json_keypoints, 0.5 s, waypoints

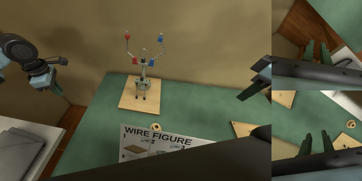R 328 -389 269, 0 0 -100, -38 93 0, 27. L 538 281 161, -1 0 -100, -99 -17 1, 17. Base. Head -10 52. Camera 203 -13 529, 61 -11 -79, -17 -98 0
{"right": {"points": [327.6, -389.4, 389.1, 336.4, -410.6, 269.0, 318.7, -367.3, 269.2]}, "left": {"points": [539.9, 280.4, 281.3, 520.2, 277.6, 161.5, 556.7, 283.8, 161.1]}, "base": [0.0, 0.0, 0.000], "head": [-0.174, 0.907]}

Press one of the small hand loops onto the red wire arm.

{"right": {"points": [264.5, -474.1, 324.7, 278.8, -492.4, 204.7, 250.0, -455.5, 204.7]}, "left": {"points": [540.7, 280.5, 281.8, 520.8, 277.7, 162.1, 557.3, 284.0, 161.6]}, "base": [-0.1, 0.1, 0.000], "head": [-0.180, 0.907]}
